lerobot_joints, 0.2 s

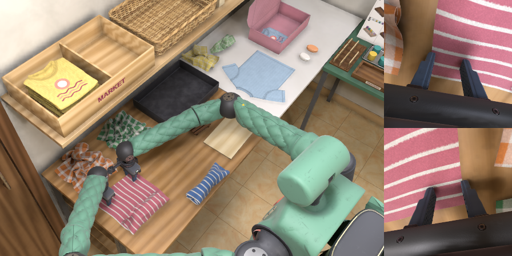R joints 77 11 -95 79 78 -81 -21, 805 147 817, 0 -1 -100, 100 2 0, 40. L joints 91 49 -115 97 87 -65 -34, 794 312 818, 0 0 -100, -99 -13 0, 40. Torso joints 699. Base. Camera -25 700 2474, 39 -46 -80, -73 -68 4
{"right_j1.pos": 76.9, "right_j2.pos": 10.6, "right_j3.pos": -94.9, "right_j4.pos": 79.3, "right_j5.pos": 78.0, "right_j6.pos": -80.5, "right_j7.pos": -20.9, "right_grip.pos": 37, "left_j1.pos": 91.2, "left_j2.pos": 48.6, "left_j3.pos": -115.1, "left_j4.pos": 96.8, "left_j5.pos": 87.0, "left_j6.pos": -65.5, "left_j7.pos": -33.9, "left_grip.pos": 36, "t1.pos": 699.2, "forward.pos": 0.0, "left.pos": 0.0, "turn_left.pos": 0.0}

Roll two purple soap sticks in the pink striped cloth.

{"right_j1.pos": 77.0, "right_j2.pos": 10.6, "right_j3.pos": -94.8, "right_j4.pos": 79.2, "right_j5.pos": 78.1, "right_j6.pos": -80.6, "right_j7.pos": -21.0, "right_grip.pos": 37, "left_j1.pos": 91.2, "left_j2.pos": 48.6, "left_j3.pos": -115.0, "left_j4.pos": 96.9, "left_j5.pos": 87.0, "left_j6.pos": -65.5, "left_j7.pos": -33.9, "left_grip.pos": 36, "t1.pos": 699.2, "forward.pos": 0.0, "left.pos": 0.0, "turn_left.pos": 0.0}
